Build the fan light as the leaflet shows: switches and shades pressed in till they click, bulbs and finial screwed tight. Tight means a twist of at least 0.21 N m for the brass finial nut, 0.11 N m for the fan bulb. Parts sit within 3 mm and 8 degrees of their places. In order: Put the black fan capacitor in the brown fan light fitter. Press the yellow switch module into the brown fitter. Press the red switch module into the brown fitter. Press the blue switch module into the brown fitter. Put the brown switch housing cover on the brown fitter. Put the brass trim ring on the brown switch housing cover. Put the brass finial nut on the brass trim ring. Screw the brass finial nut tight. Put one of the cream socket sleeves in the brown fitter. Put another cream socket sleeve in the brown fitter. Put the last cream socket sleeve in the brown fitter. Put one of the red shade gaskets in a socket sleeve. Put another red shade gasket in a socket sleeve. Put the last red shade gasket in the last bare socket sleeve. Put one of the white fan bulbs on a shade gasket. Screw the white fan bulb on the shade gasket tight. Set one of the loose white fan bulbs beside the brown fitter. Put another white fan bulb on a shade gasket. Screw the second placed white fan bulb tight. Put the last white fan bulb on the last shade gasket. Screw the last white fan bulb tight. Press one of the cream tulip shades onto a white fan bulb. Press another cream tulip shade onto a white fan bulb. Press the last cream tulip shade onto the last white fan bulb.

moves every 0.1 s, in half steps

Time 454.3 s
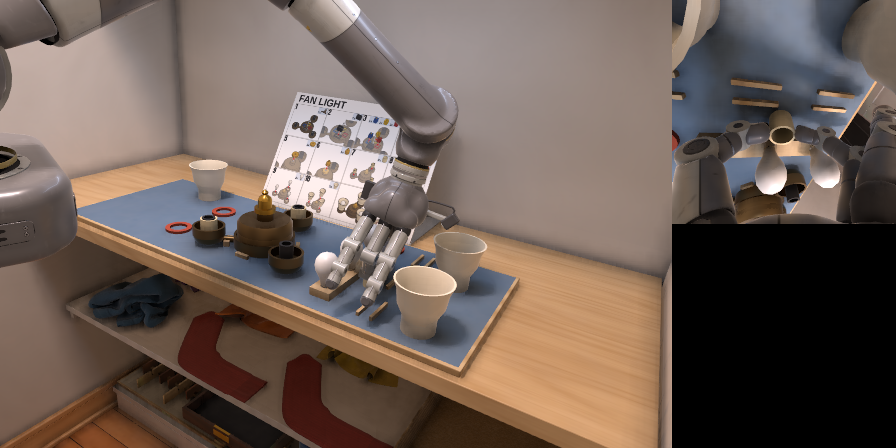C522 R519594440477597492460483410028t500471657i530617664m500523659r470618662e457468441

R500458500t500506498i500492506r500492506
R497436501i500492505r500492505
R490424502i500496502r500492505
R480426504500498500500i500497502r500492505
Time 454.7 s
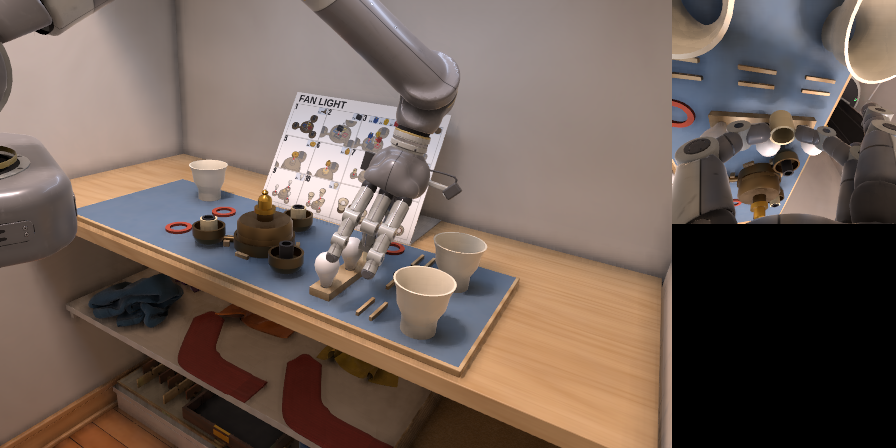C522 R518581440477597492460483410028t500472658i530607671m500523659r470608669e452460439

R451446515497492501500i500494503r500492505
R420472525497488503500r500492505
R392494534495486502500i500496502r500493503
R378510536495484502500i500496502
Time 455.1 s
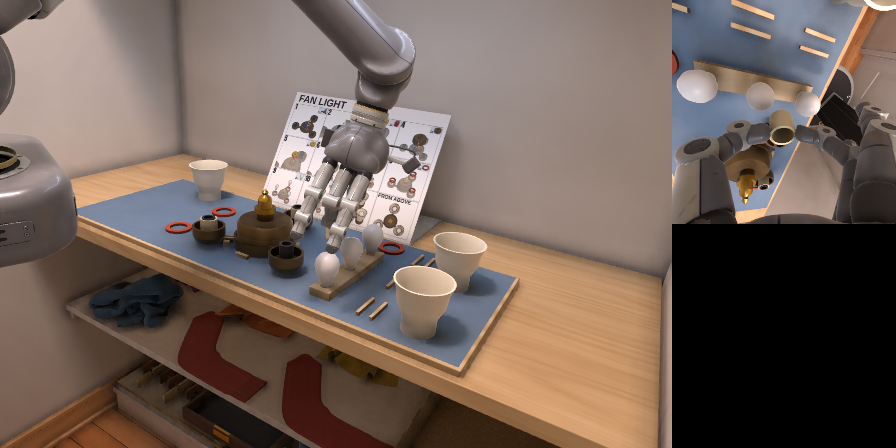C522 R502574445478597488467481407028t500472658i530601674m500523659r470599675e438449440

R386520533497484503500
R408526528497488503500i500496502r500498501
R441520517497492503500
R470512508
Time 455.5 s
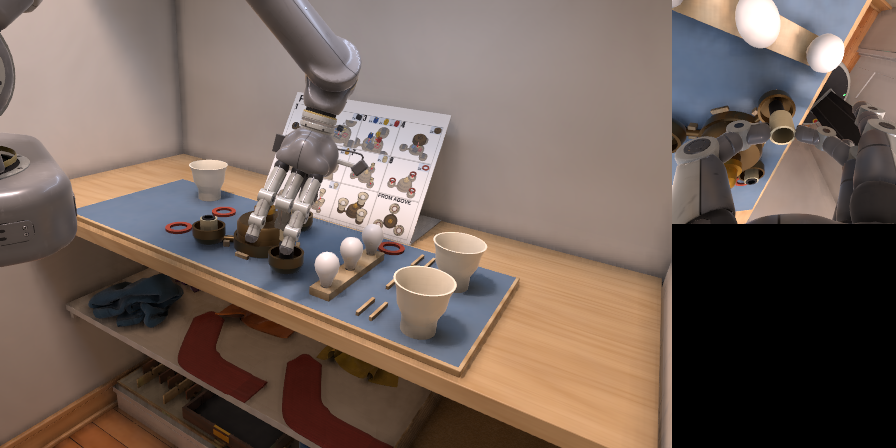C522 R481579451478596484477478405028t500472658i530598675m500523659r470595676e426446443

hold
Ri500498500
hold
R499500502i500498501
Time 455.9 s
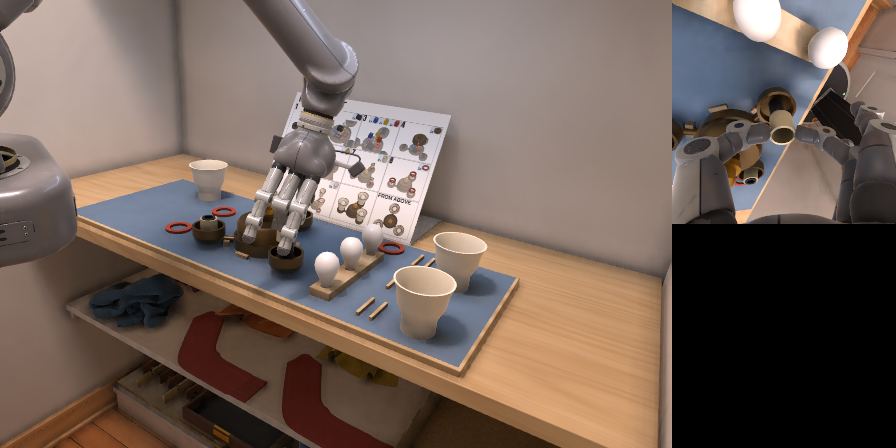C522 R480579451478596484477478405028t500472658i530595676m500523659r470595676e426446444

hold
hold
hold
R501500498502500501500
R503504499505500504500
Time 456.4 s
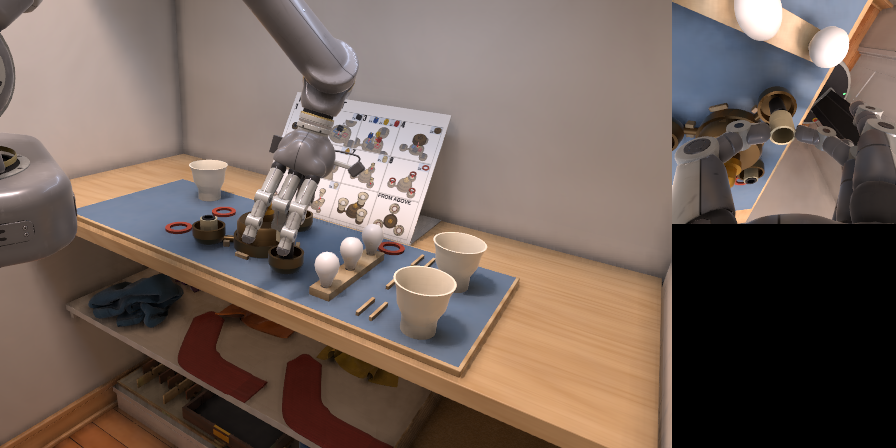C522 R480579451477596484477479405028t500472658i530595677m500523659r470595676e426446443

R503506499506500507500
R501508498
R498510499
R497510501
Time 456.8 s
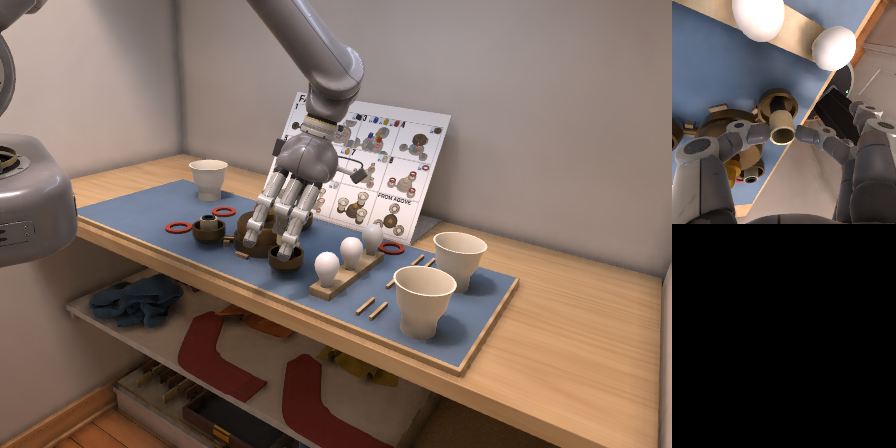C522 R480581451474596486477480405028t500472657i530595677m500523659r470595676e429447443

R500510500
R501512498
R500510500
R500508500
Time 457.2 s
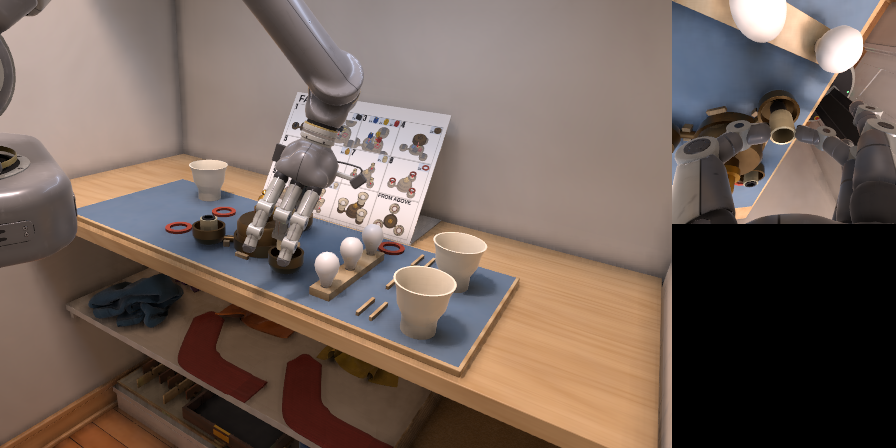C522 R480583451474596486477480405028t500472657i530595677m500523659r470595676e430448444

R500510500
R500510500
R500508500
R500508500
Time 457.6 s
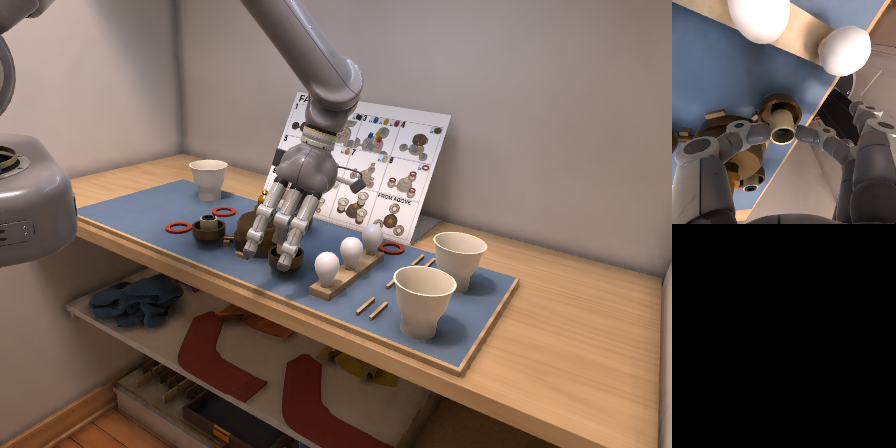C522 R480585451474596486477480405028t500472657i530595677m500523659r470595676e430449445

R500510500
R500510500
R500510500
R500510500
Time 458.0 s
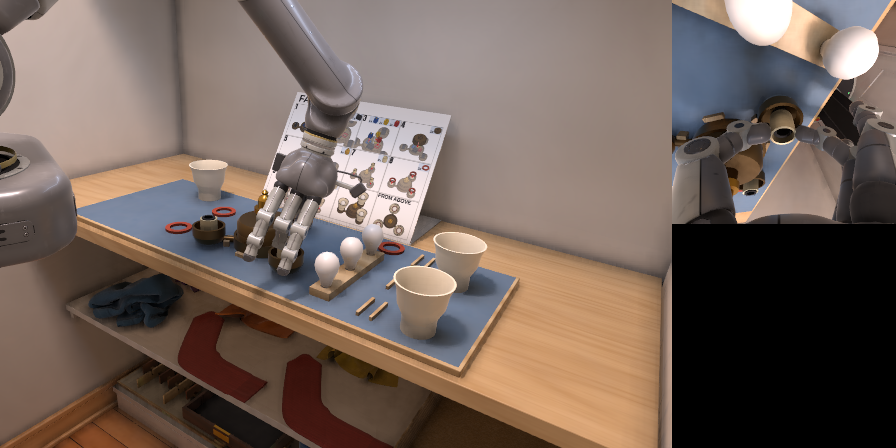C522 R481588451474596486477480405028t500472657i530595677m500524660r470595676e431451445

R500510500
R499510502
R499508502
hold
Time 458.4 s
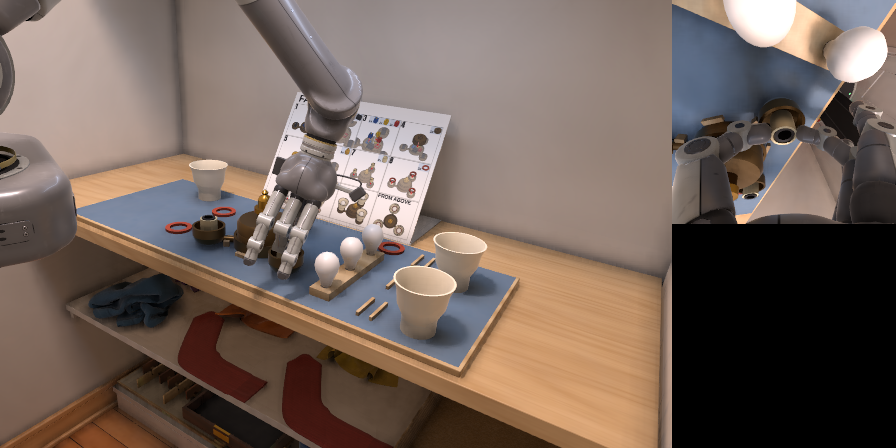C522 R481589451475596487477481405028t500473657i530595677m500525660r470595676e432451446

R498506499
hold
R500500500500500500500
hold
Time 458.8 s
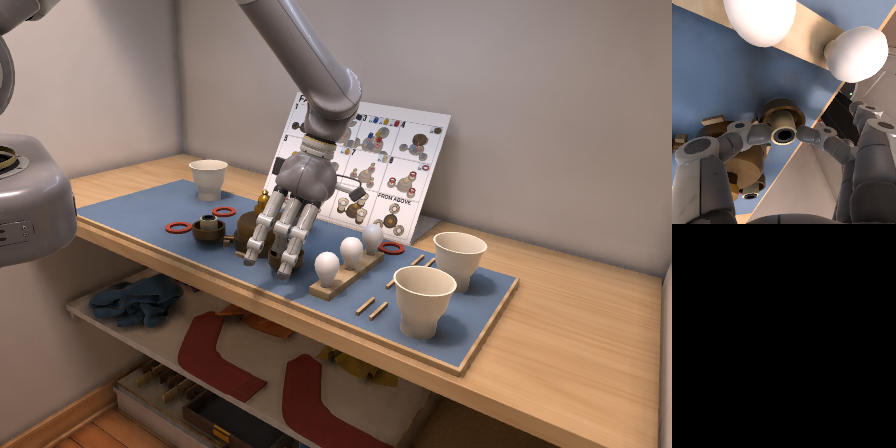C522 R481589451475596487477481404028t500473657i530595677m500525660r470595676e432451446

hold
hold
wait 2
R498500499t500503500m500493498
R498498499t500501500m500498500
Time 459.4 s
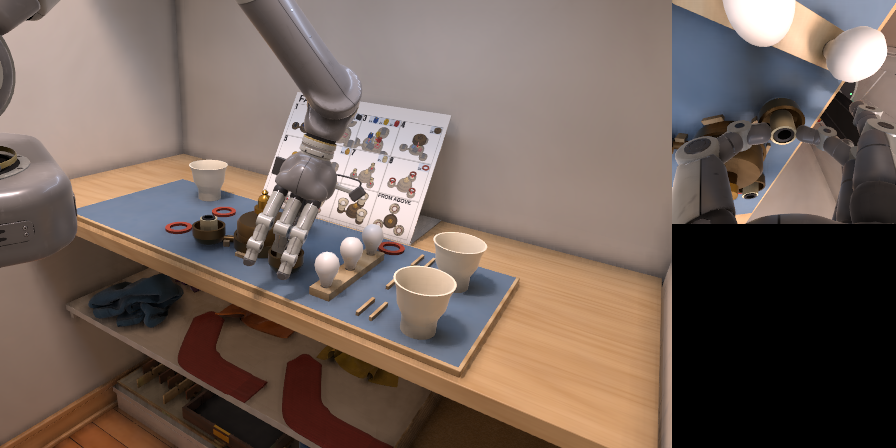C522 R481589451475596487477481404028t500473657i530595677m500524660r470595676e431451446

R500490500t500499500m500501500
R500480500t500498500m500502500
R500462500t500497499m500503499
R500450500t500496500m500503500
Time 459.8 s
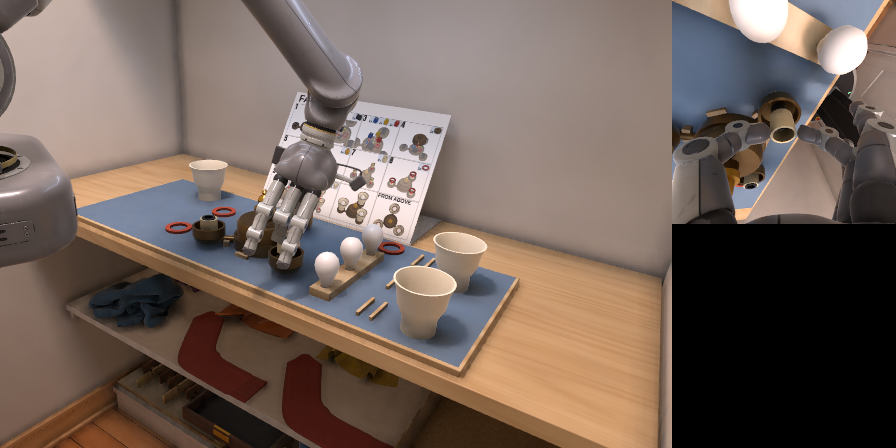C522 R480584451475596487477481404033t500471657i530595677m500527660r470595676e430448444

R500456500t500497500i500502499m500503500r500502499
R500474500i500516491r500515492
R500488500i500521488r500517491
Ri500520487m500501500r500516490
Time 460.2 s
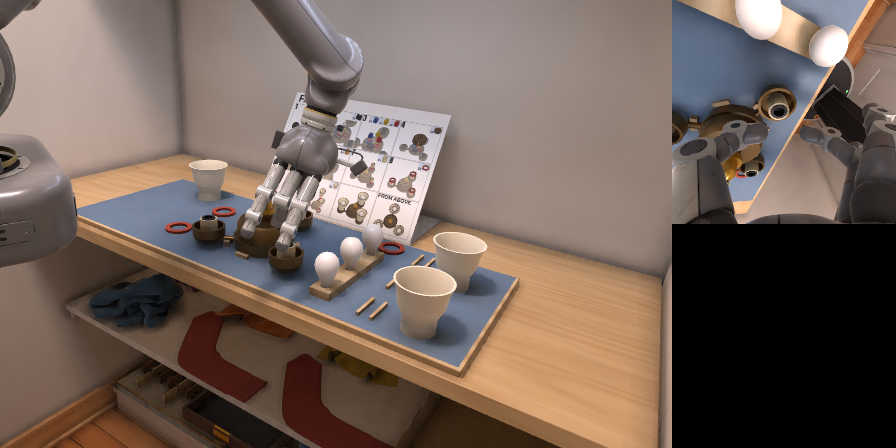C522 R480577451475596487477481404038t500468657i530611668m500529660r470609669e427444441

Ri500514489r500516489
Rt500500501i500510492r500513490
Rt500496501m500504500
R500494500t500495501i500504497m500505500r500503497
